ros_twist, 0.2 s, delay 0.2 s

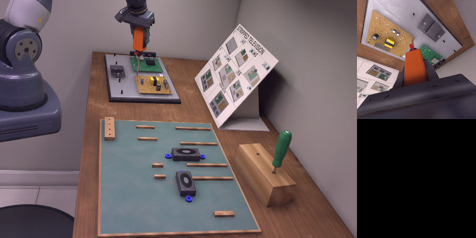R 545 188 188, 31 21 -93, -55 83 0, 42. Base. Camera -112 -1053 635, 51 71 -48, 85 -51 14

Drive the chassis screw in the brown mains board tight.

twist: {linear: {x: 0.000, y: 0.000, z: 0.000}, angular: {x: 0.00, y: 0.00, z: 0.00}}
gripper: {position: 0.032}
cmd_vel: {linear: {x: 0.000, y: 0.000}, angular: {z: 0.00}}
